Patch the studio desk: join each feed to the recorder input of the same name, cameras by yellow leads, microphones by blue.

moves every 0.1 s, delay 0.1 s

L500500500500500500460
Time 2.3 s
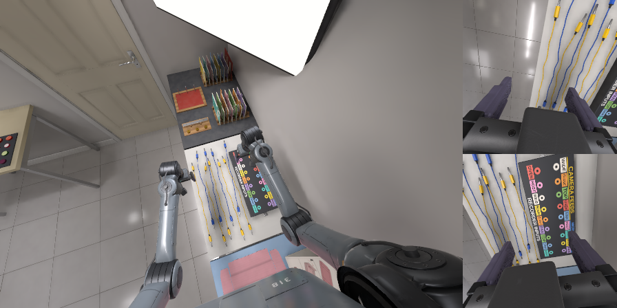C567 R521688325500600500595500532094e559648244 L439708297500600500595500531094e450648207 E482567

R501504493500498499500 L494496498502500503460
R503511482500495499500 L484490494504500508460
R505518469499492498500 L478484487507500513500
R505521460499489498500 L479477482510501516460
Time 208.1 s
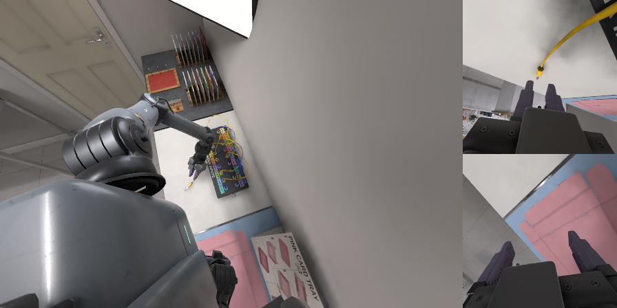C568 R479694211473596505595528485094e457627127 L441732305464577447582500443023e425619341 E564568

hold
hold
L495507495500502500500
L491515488500503501500
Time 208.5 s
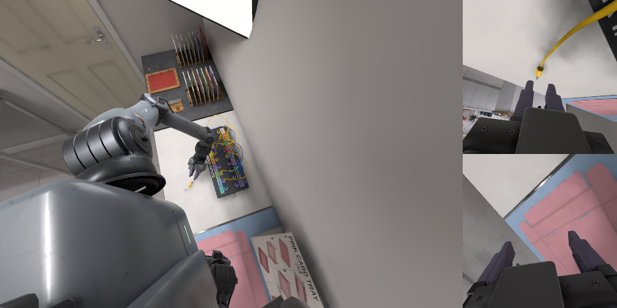C568 R479694211473596505595528485094e457627127 L441732305463577448582500443023e425619341 E564568

L489519484500502501500
L489521485500501500500
L490520489500501500500
L493517491
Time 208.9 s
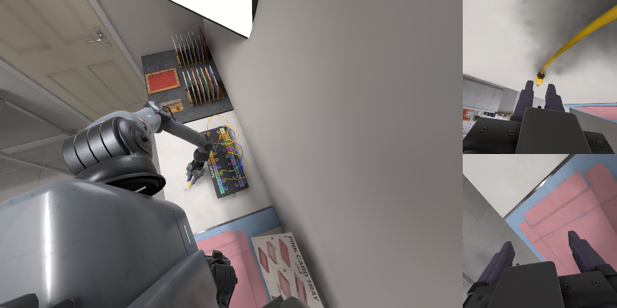C568 R479694211473596505595528485094e457627127 L436741299461576448580501441023e426624337 E564568

L496512494
L497508498
L499505499
hold
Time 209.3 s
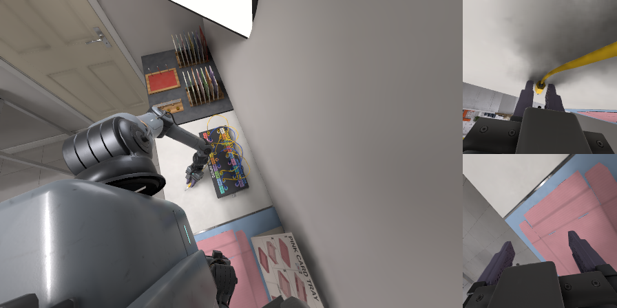C568 R479694211473596505595528485094e457627127 L434746296461576448580500440023e427628333 E564568

hold
L501501500500500500477
hold
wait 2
L499501501501500500500
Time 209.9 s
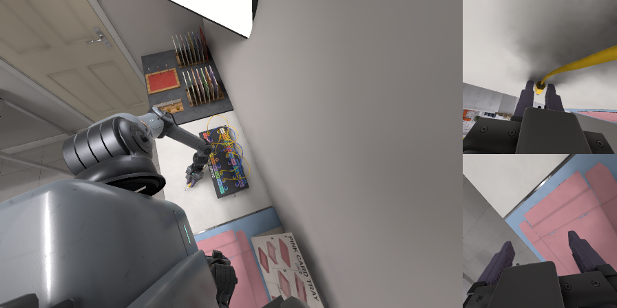C568 R479694211473596505595528485094e457627127 L435746296461576448580500440016e428628333 E564568

hold
hold
hold
L500486502501502499500
L502471505503505498500
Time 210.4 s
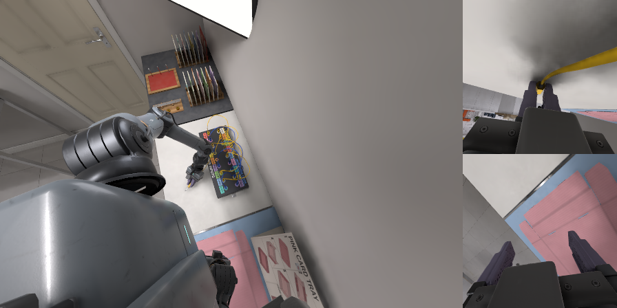C568 R479694211473596505595528485094e457627127 L435745296461576448580500440014e428628333 E564568

L506465513506512495500
L511467519509518491500
L515473523511520487500
L516478526513519483500
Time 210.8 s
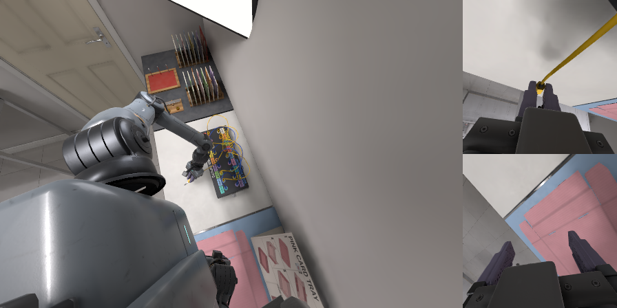C568 R479694211473596505595528485094e457627127 L438731303461586466566500425014e421617341 E564568

L517484526514515480500
L518488524513512477500
L518491522512510476500
L517493520512508475500
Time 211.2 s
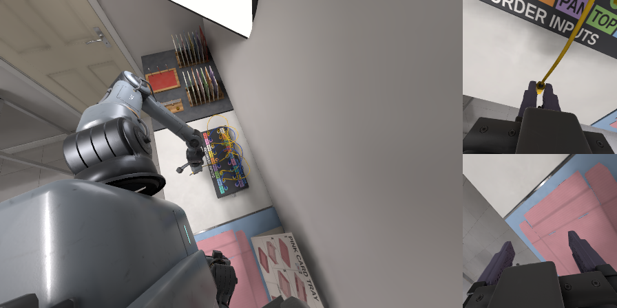C568 R479694211473596505595528485094e457627127 L446724314485598492547500412014e414602348 E564568

L517495519512506474500
L517495519512505474500
L518496519511504473500
L519497519511504472500
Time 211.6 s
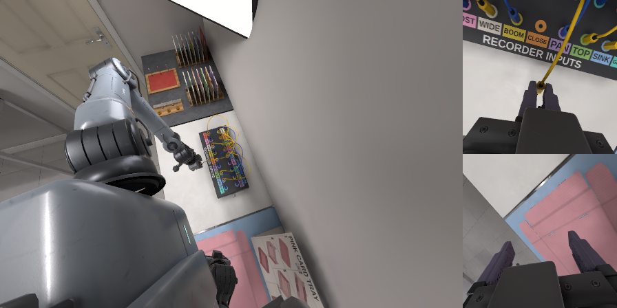C568 R479694211472596505595528485094e457627127 L453721322522597509539500408014e407591349 E564568

L520497518511504471500
L521497517511503471500
L523497516510502474500
L525498514509502478500
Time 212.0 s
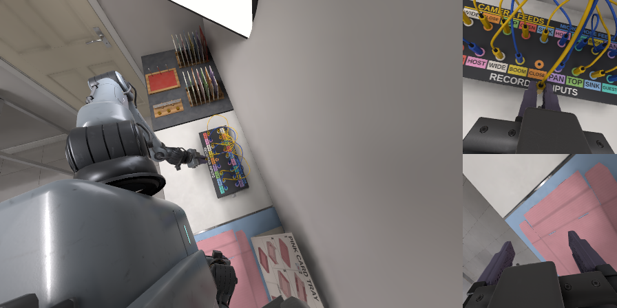C568 R479694211473596505595528485094e457627127 L462720330559578522535500406014e403597344 E564568

L527501512505502486500
L527503509502501494500
L521503508
L511502504
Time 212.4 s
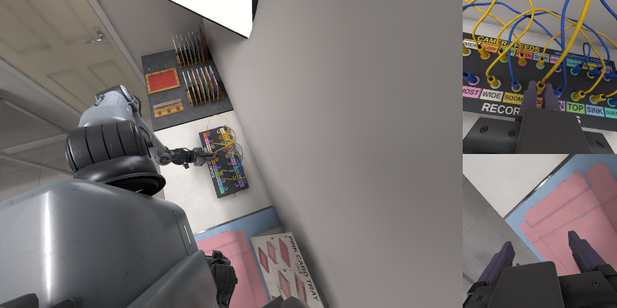C568 R479694211473596505595528485094e457627127 L474720335572564525533500406014e403606339 E564568

L503501501
L501500500
hold
hold
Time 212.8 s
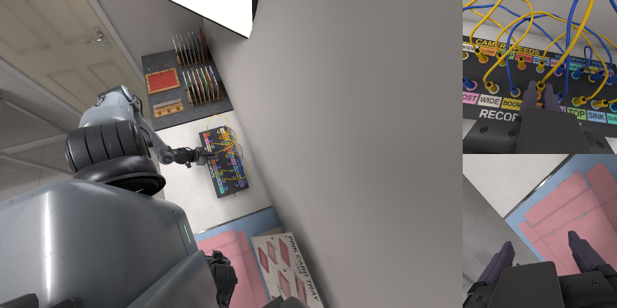C568 R479694211473596505595528485094e457627127 L475720335572565525533500406014e404607339 E564568

hold
hold
hold
hold
L500503500
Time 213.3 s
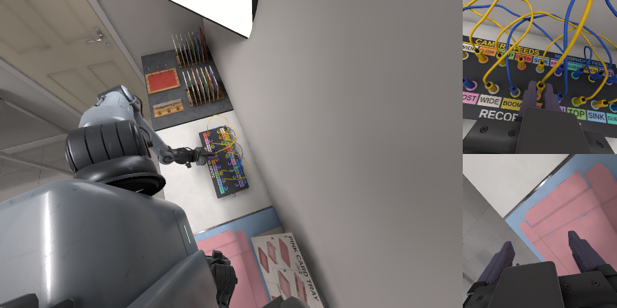C568 R479694211473596505595528485094e457627127 L475720335572565525533500406014e404607339 E564568

L500507500
L500509500
L499510500
L499510500
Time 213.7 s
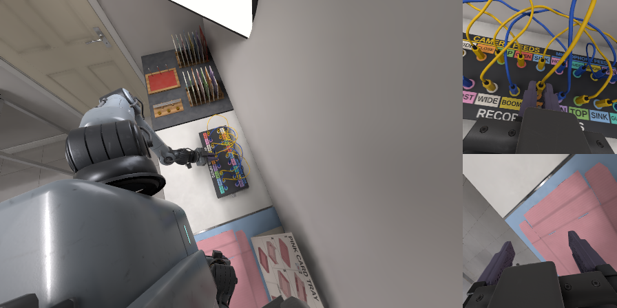C568 R479694211473596505595528485094e457627127 L475724335572565525533500406014e404609338 E564568

L500511500
L500511500
L500511500
L500511500
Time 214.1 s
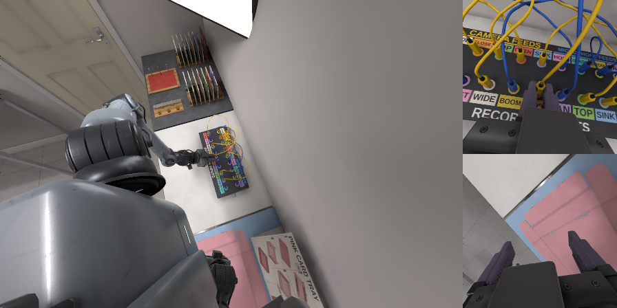C568 R479694211473596505595528485094e457627127 L475728335572565525533500406014e405613336 E564568

L500511500
L500512500
L500511500
L500511500
